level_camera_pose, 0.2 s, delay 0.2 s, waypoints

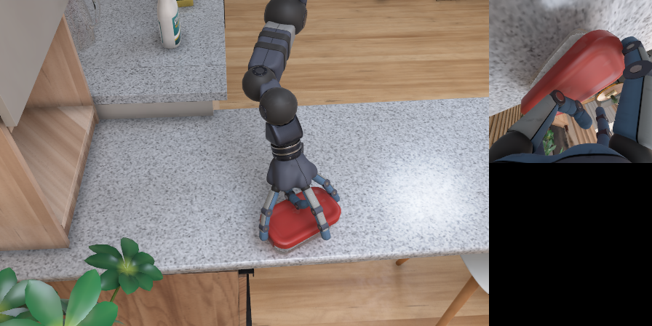R 119 784 541, 22 90 -37, 47 -43 -77, 43, tips 0 27 97, 94 2 143, 0 86 147, -92 1 143. Base. Camera 842, 0 75 66, 100 0 0
R530696385522590463547457423043t500500500i500500500m500500500r500500500 B500500500

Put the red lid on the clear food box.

R530698386522591464547458423043i483498507r516499506
